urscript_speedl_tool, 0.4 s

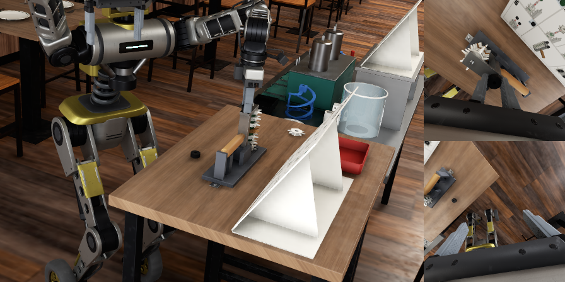R -188 376 1325, 0 100 0, -80 0 -60, 110. L 151 573 1471, 0 100 0, 7 0 -100, 26. Base. Camera 741, 4 42 91, 100 -10 0

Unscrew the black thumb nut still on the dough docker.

speedl(in_tool([0.000, 0.000, 0.000, 0.00, 0.00, 0.00]), a=5) # right
rq_move(0) # right
speedl(in_tool([0.000, 0.000, -0.001, 0.00, 0.00, -2.04]), a=5) # left
rq_move(223) # left
set_base([0.000, 0.000, 0.000])
